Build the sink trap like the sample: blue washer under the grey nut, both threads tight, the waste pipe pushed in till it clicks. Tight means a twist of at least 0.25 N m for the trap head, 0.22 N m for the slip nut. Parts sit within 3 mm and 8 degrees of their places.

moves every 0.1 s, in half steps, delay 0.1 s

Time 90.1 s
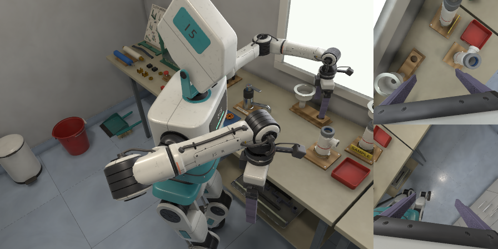C541 R525677367500600500464500407128e453618348 L628735530500600499491499400128e563668569

L502510620502454499500
L502510618503454501500
L502510618500456500500
L502508613500458500500
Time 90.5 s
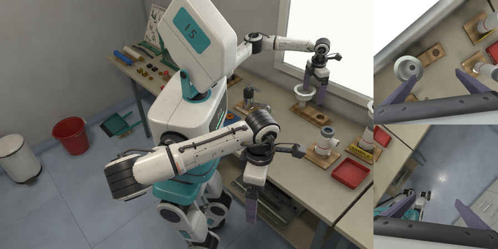C541 R525677367500600500464500407128e453618348 L629737556500600499526499403128e556670576

L501508597502464499500
L501506578502470499500
L502504556502478499500
L501502535502486499500
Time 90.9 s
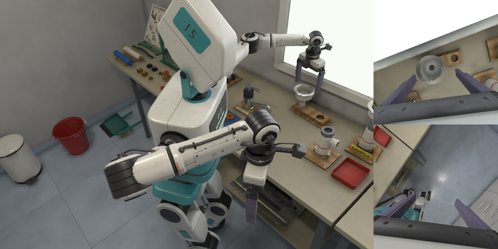C541 R525677367500600500464500407128e453618348 L629738574500600499548499412128e554671578

L501502516
hold
L500500500500500500500
hold
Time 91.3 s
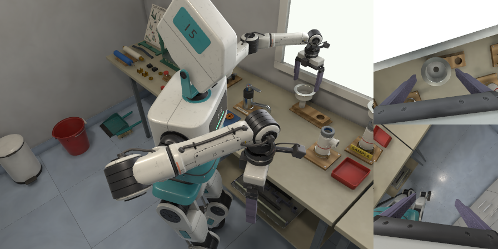C541 R525677367500600500464500407128e453618348 L629739576500600500550500413128e554671578

L500504500
L501516497
L501530497
L501540497e504502499
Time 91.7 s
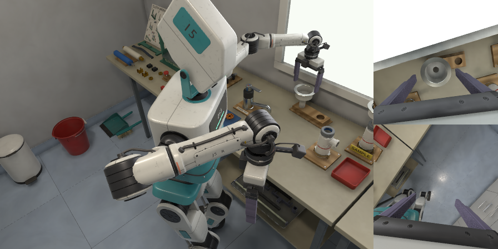C541 R525677367500600500464500407128e453618348 L629742576500600500550500413128e554671577

L499542498e504502499
L500536500
L500526500
L500514500
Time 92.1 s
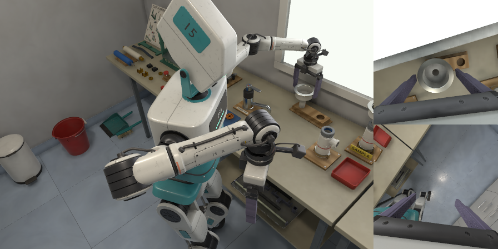C541 R525677367500600500464500407128e453618348 L629750576500600500550500413128e555672577

hold
hold
L500498500500500500472
hold
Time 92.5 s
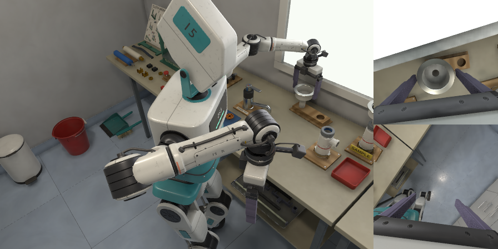C541 R525677367500600500464500407128e453618348 L629750576500600500550500413128e555672577

hold
hold
hold
hold
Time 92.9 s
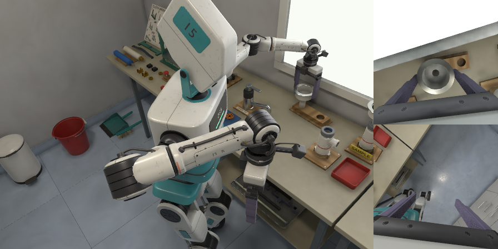C541 R525677367500600500464500407128e453618348 L629750576500600500550500413113e555672577

hold
hold
L500484500
L500468500
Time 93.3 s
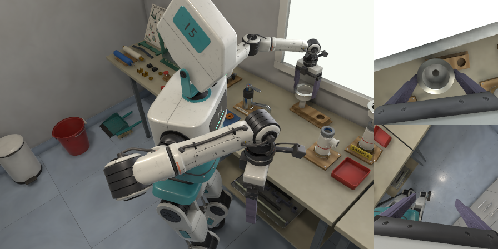C541 R525677368500600500464500407128e453618348 L629749576500600500550500413113e554672577

L499452498
L500442494
L499436479
L499434458
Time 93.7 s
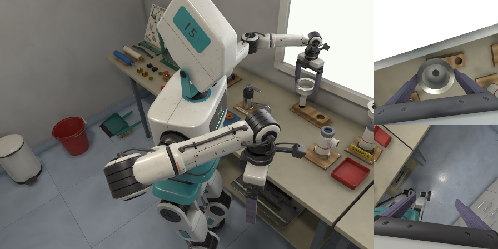C541 R525677368500600500464500407128e453618348 L629737574500600500550500413113e554670578

L499434433
L499438410
L500444399
L500450394e527478474
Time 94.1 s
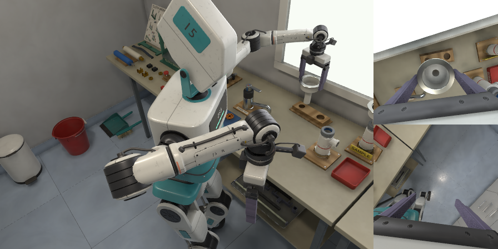C541 R525677367500600500464500407128e453618348 L629724556500600500550500413113e557667575

L497456391
L497456389
L498460389
L498460389
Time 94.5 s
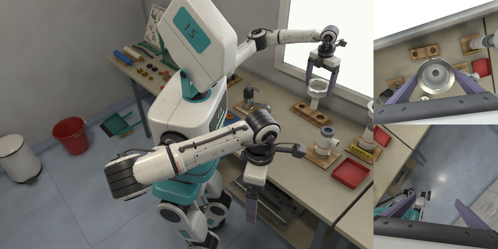C541 R525677368500600500464500407128e453618348 L628714532500600500550500413113e564663567

L498462389
L497462389
L497466391
L499470397e533474434
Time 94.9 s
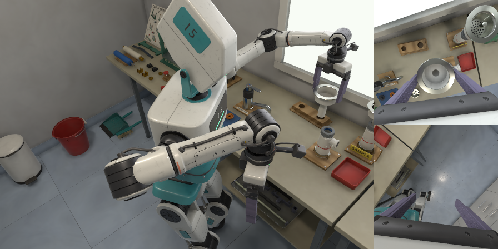C541 R525677367500600500464500407128e453618348 L628706507500600500550500413113e573658554

L499480410e525476441
L499488427
L498500450
L501508472
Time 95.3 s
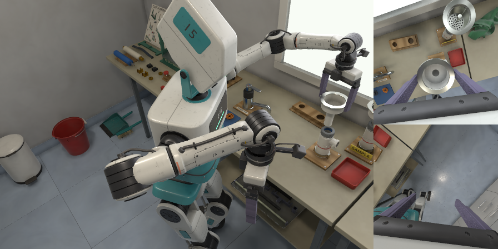C541 R525677367500600500464500407128e453618348 L628704491500600500550500413113e577655543

L501508489
hold
L500500500
hold
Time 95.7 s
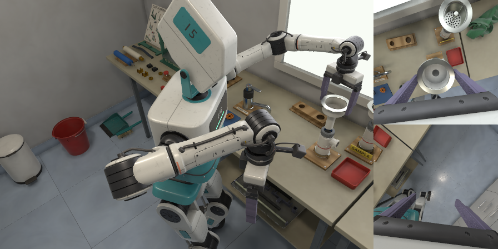C541 R525677367500600500464500407128e453618348 L628705489500600500550500413113e577655543

L500502500
L499510498500502500500
L499520498500508500500
L500520500500522500500
